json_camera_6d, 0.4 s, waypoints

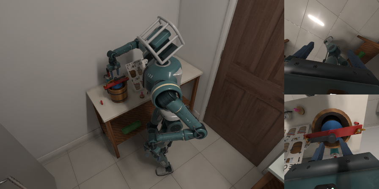R -245 -177 1555, 3 73 69, -80 43 -42, 48. L 73 444 1266, 2 72 69, -78 -42 47, 110. Base. Camera 1939, -6 -73 -68
{"right": {"position": [-0.245, -0.177, 1.555], "rotation": [0.597, 0.537, -0.596, -0.802, 0.430, -0.416], "gripper": 0.048}, "left": {"position": [0.073, 0.444, 1.266], "rotation": [-0.631, 0.548, -0.549, -0.775, -0.423, 0.469], "gripper": 0.110}, "base": [0.000, 0.000, 0.000]}

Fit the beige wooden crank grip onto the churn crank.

{"right": {"position": [-0.247, -0.228, 1.588], "rotation": [0.915, 0.302, -0.266, -0.401, 0.632, -0.663], "gripper": 0.048}, "left": {"position": [0.073, 0.444, 1.267], "rotation": [-0.631, 0.548, -0.549, -0.775, -0.423, 0.469], "gripper": 0.110}, "base": [0.000, 0.000, 0.000]}
